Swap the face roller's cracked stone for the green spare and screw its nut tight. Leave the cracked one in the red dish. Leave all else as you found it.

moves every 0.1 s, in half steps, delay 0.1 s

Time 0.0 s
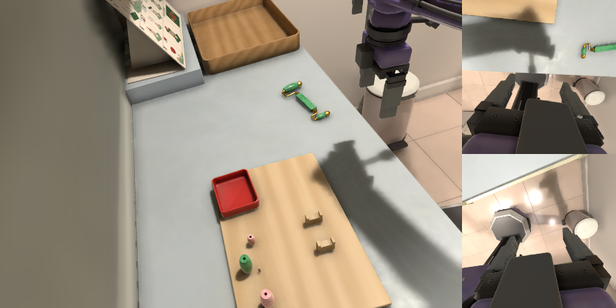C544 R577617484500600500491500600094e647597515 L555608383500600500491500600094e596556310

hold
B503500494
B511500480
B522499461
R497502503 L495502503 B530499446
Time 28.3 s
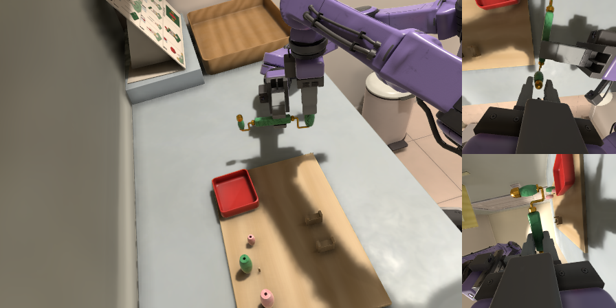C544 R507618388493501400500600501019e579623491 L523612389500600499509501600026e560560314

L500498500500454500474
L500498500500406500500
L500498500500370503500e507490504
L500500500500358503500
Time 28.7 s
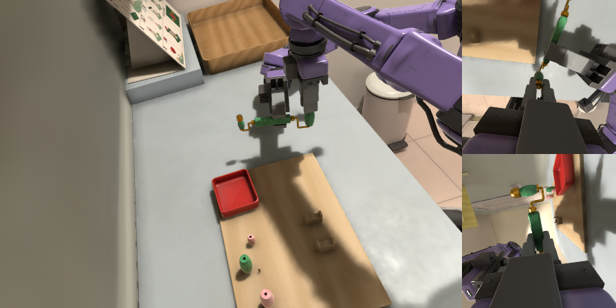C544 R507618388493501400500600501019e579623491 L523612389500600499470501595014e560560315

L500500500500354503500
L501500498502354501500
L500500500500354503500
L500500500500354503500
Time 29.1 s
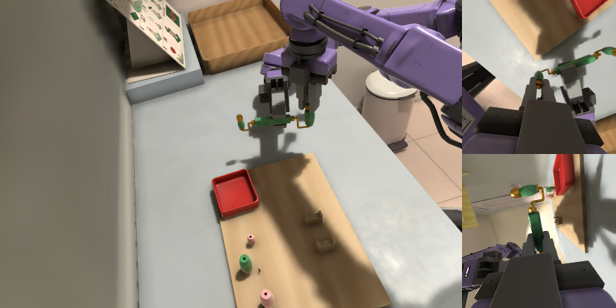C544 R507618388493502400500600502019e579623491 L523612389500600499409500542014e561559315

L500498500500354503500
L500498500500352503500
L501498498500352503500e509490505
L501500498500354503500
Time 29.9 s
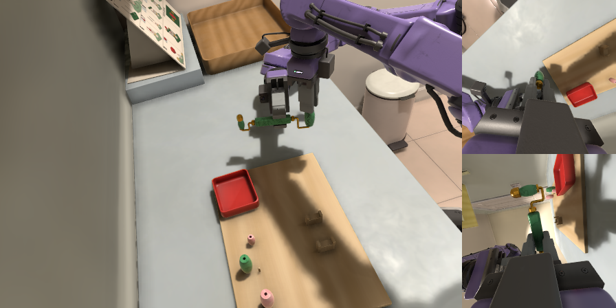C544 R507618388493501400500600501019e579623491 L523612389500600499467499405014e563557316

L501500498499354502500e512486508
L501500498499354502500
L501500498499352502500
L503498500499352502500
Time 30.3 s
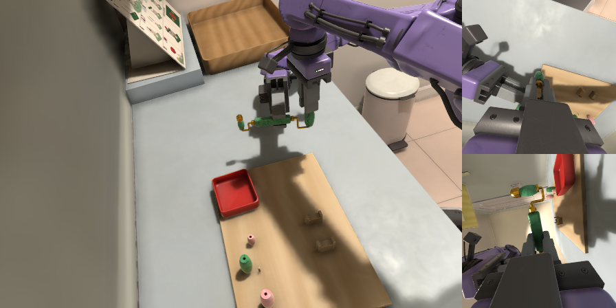C544 R507618388493501400500600501019e579624491 L523612389500600499548499412014e565555317

L500500500499352502500
L500500500499354502500
L500500500499354502500
L503498500499354502500
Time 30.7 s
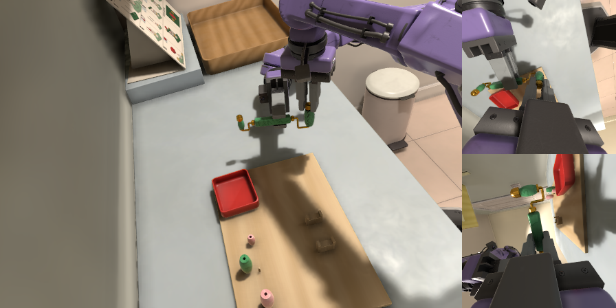C544 R507618388493501400500600501019e579623491 L523612389500600499597499477014e566553318

L503498500499354502500
L501500498499362502500e518482513
L500500500500400500500
L500500500500444500500
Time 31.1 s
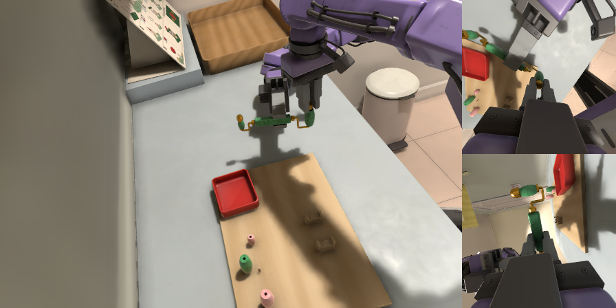C544 R507618388493501400500600501019e579623491 L523612389500600499586500552014e569551320

hold
hold
hold
hold
L500500500500546500512
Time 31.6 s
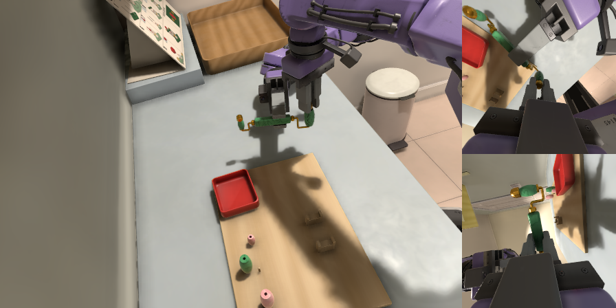C544 R507618388493501400500600501019e579623491 L523612389500600499580500559014e569550320

L500500500500594500500
L501500498498630499500
L501498498498642499500
L500498500498646499500
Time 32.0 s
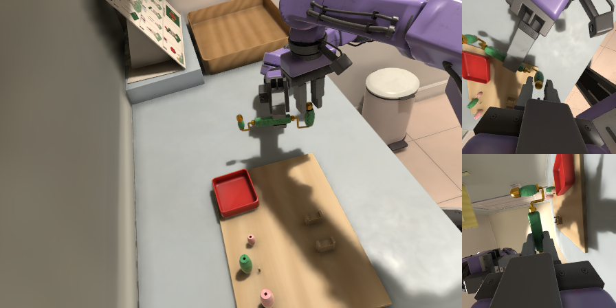C544 R507618388493501400500600501019e579623491 L523612389500600499599500513026e567552319

L500500500500646497500
L500500500500646497500
L500500500500646497500
L500500500501646498500
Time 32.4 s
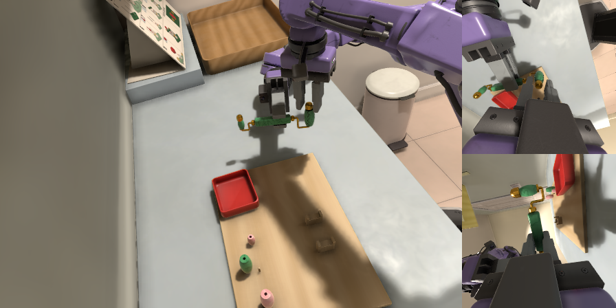C544 R507618388493501400500600501019e579623491 L523612389501600498577498436026e565554318

L502500501501646498500
L501500498500646500500
L500500500500646500500
L500500500498648499500
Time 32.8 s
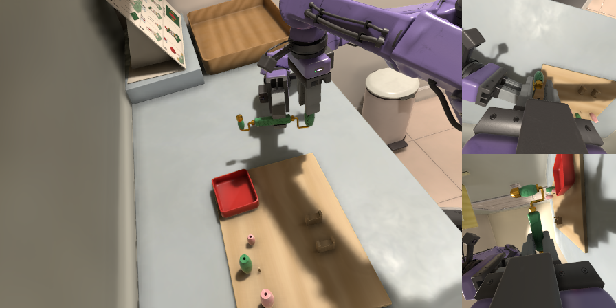C544 R507618388493501400500600501019e579623491 L523612389500600498504498400026e563556316

L500500500500648497500
L500498500500646497500e498504499
L500498500500646497500
L500498500501646498500
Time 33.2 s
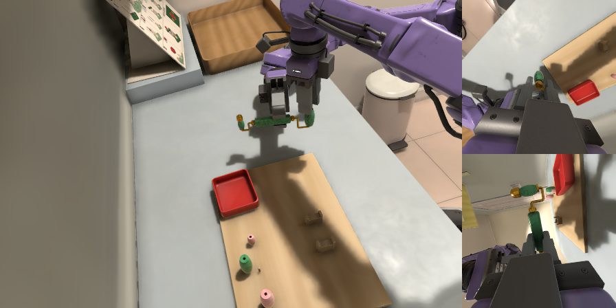C544 R507618388493501400500600501019e579623491 L523612389500600498428499430026e562557316

L502500501501646498500
L500500500501646498500
L501500498498646499500
L500500500498646499500
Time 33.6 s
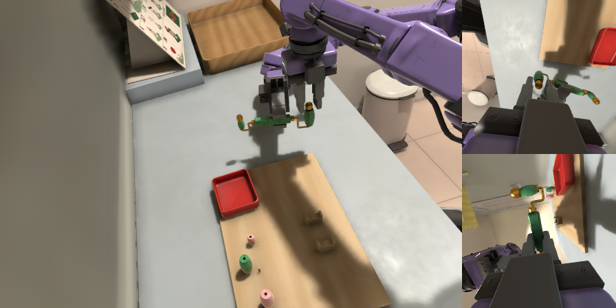C544 R507618388493501400500600501019e579623491 L523612389499600499400500507026e561559315

L502500501498646499500
L500500500500646497500
L500500500500646497500
L501500498500646497500
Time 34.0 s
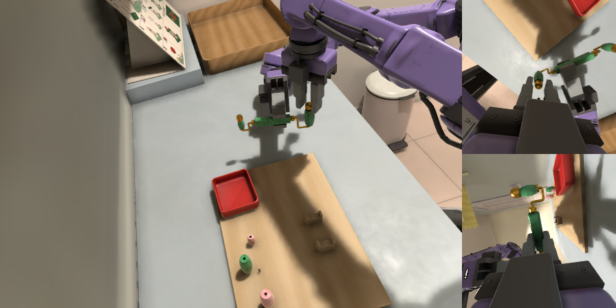C544 R507618388493501400500600501019e579623491 L523612389500600499438501578026e561560315

L501500498501640498500
L500500500500600500500
L500498500500556500500
hold
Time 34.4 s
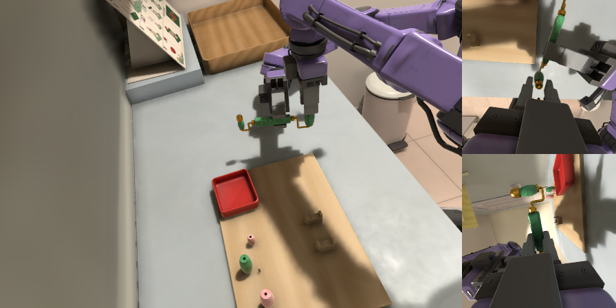C544 R507618388493501400500600501019e579623491 L523612389500600499504501600026e560560314

hold
hold
hold
L500500500500454500474
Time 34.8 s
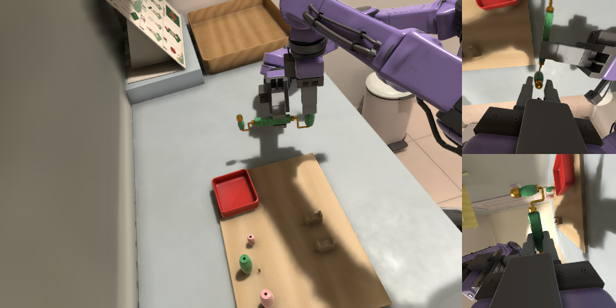C544 R507618388493501400500600501019e579623491 L523612389500600499509501600026e560560315

L500500500500406500500e506492502
L500500500500370503500
L500500500500358503500
L502500501500354503500
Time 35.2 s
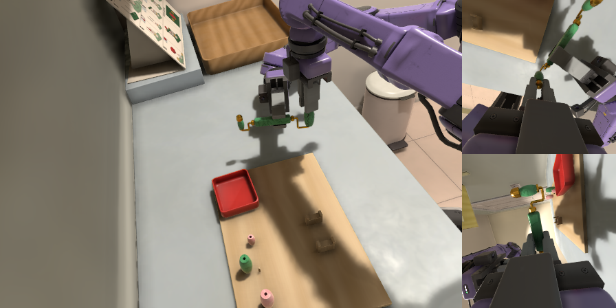C544 R507618388493502400500600502019e579623491 L523612389500600499451501587014e561559315

L500500500500354503500
L500500500500354503500
L500500500500354503500
L501500498500354503500
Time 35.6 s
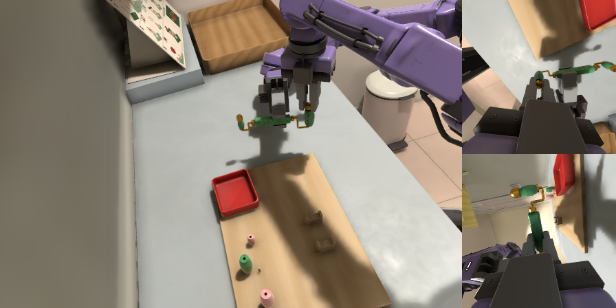C544 R507618388493501400500600501019e579624491 L523612389500600499403500522014e561559315

L501500498500354503500
L500500500500354503500
L500500500500352503500
L500500500497352503500e511486509
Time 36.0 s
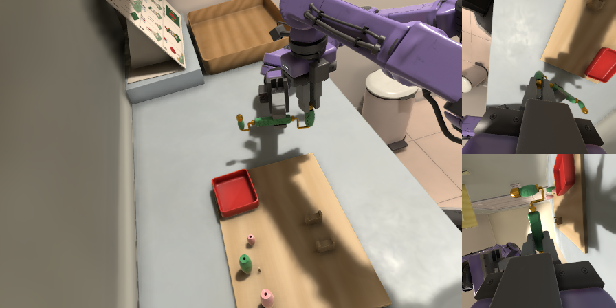C544 R507618388493501400500600501019e579624491 L523612389500600499418500443014e562558315

L500500500497352503500
L501500498497354503500
L501500498499354502500
L501500498499354502500
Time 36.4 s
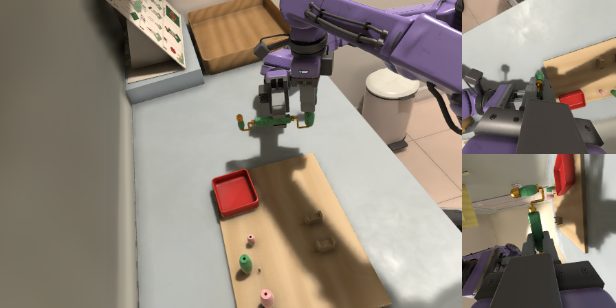C544 R507618388493501400500600501019e579624491 L523611389500600499488499401014e563556316

L501500498499354502500
R500500500501500498500 L500500500499354502500
L500500500499354502500
L500500500499354502500e514486512
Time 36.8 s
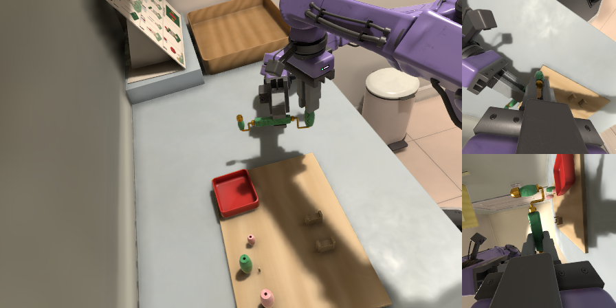C544 R507618388493501400500600501019e579624491 L523611389500600499565499424014e564555317

L501500498499354502500
L501500498499352502500
R502498501 L503498500499352502500
L500500500499354502500
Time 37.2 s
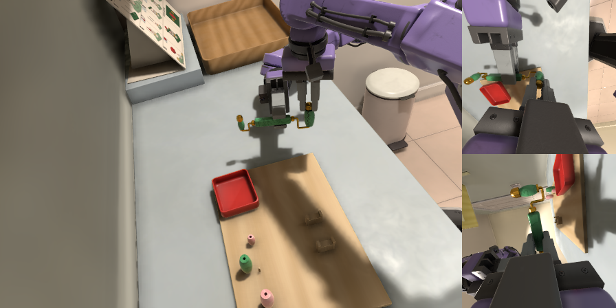C544 R507618388493501400500600501019e579624491 L523611389500600499600500498014e567553318

L500500500500362500500
L500500500500400500500
L501500498500444500500
hold
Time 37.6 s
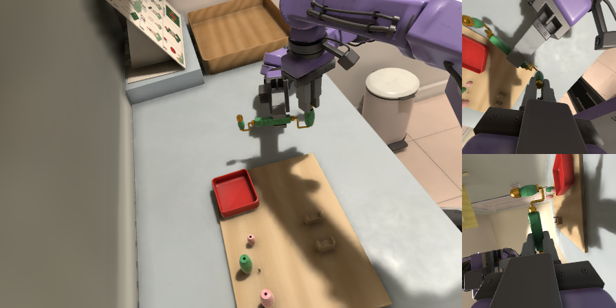C544 R507618388493501400501600501019e579623491 L523611389500600500582500557014e568551319

hold
hold
L500500500
L500500500498524499512
L500500500498566499500
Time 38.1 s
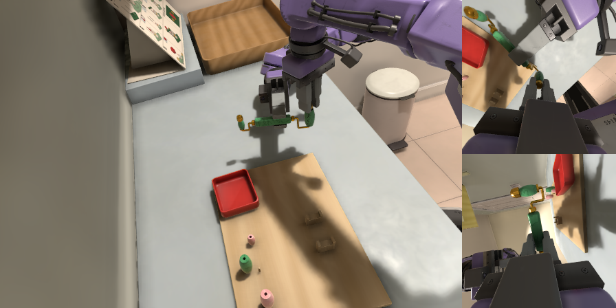C544 R507618388493502400501600502019e579623491 L523611389500600500581500559014e568551319

L500500500498604499500
L500500500500626500500
L501500498498634499500
L501500498498636499500
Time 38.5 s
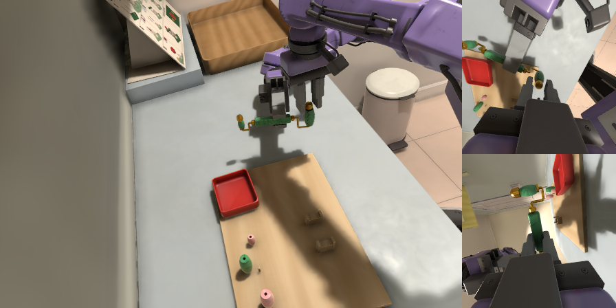C544 R507618388493502400501600502019e579623491 L523611389500600499600500507026e566553318

L500500500498638499500
L502500501500638497500
L500500500501638498500e494506495
L500498500501636498500
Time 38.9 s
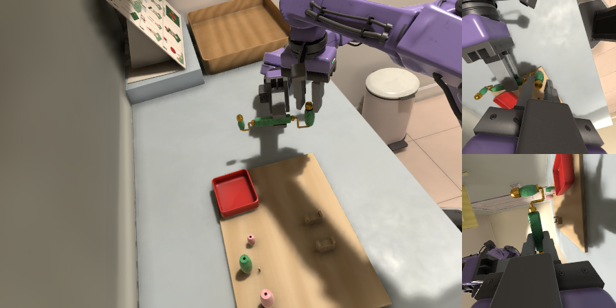C544 R507618388493502400501600502019e579623491 L523612389500600498575499434026e565555317

L501500498500636500500
L500500500498636499500
L500500500498638499500
L500498500500638497500
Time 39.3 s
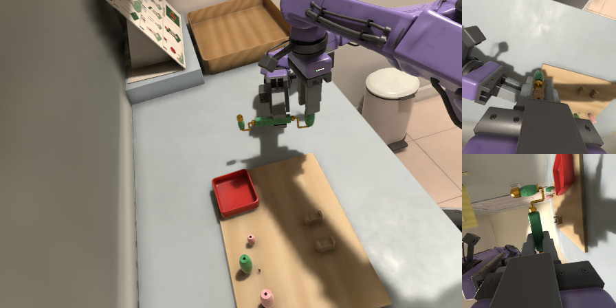C544 R507618388493502400501600502019e579623491 L523612389500600498508498400026e564556317

L500500500501638498500
L500500500501636498500
L500500500500636500500
L500498500498636499500
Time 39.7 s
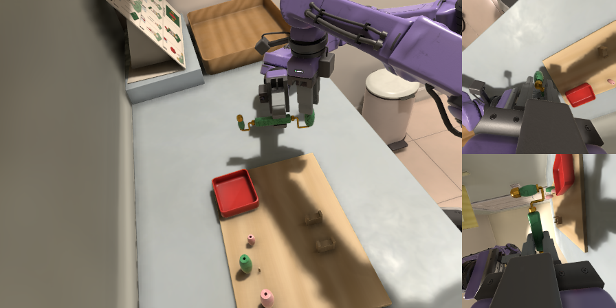C544 R507618388493502400501600502019e579623491 L523612389499600499435499424026e562557316

L502500501498636499500
L502500501500638497500
L500500500500638497500
L501500498500638497500
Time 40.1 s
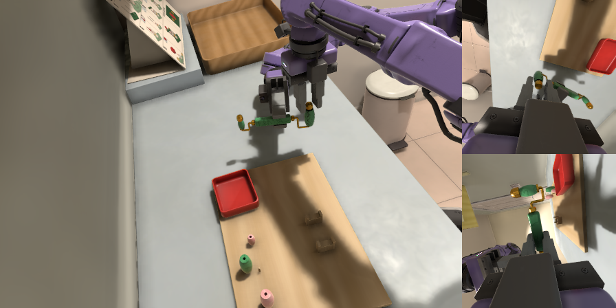C544 R507618388493502400501600502019e579623491 L523612389499600499400499492026e561559315

L500500500500636500500
L502500501501636498500
L500500500501614498500
L501500498498572499500
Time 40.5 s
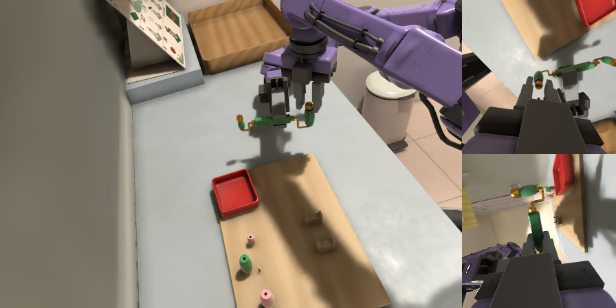C544 R507618388493502400501600502019e579623491 L523612389499600500424500564026e560560315

hold
hold
L500498500500502500500
hold
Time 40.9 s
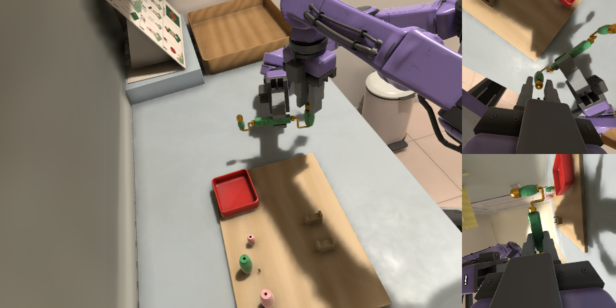C544 R507618388493502400501600502019e579623491 L523612389499600499440501580026e560560315

hold
L500500500500456500474e506494502
L500500500500412500500
L502500501500378503500
